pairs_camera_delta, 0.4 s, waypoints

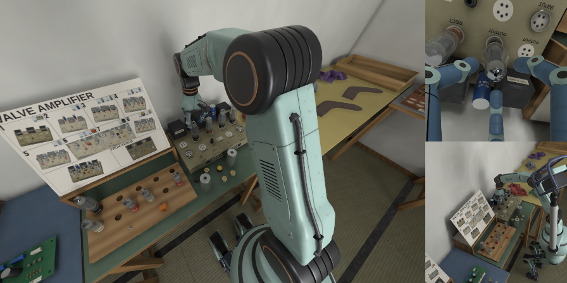R -89 -95 662, -2 65 76, -96 21 -21, 49, tips 0 -32 146, 28 16 146, -28 17 146. Base. Camera 629, 0 -64 -77

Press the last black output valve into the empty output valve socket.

position x=-40 y=-5 z=-63 rotation rx=+0.1 ry=+0.8 rz=+0.2 grip=+1 thumb thumb_x=+0 thumb_y=-1 thumb_z=+0 index index_x=+1 index_y=+1 index_z=+0 middle middle_x=-1 middle_y=+0 middle_z=+0 | base forward=+0 left=+0 turn_left=+0.0
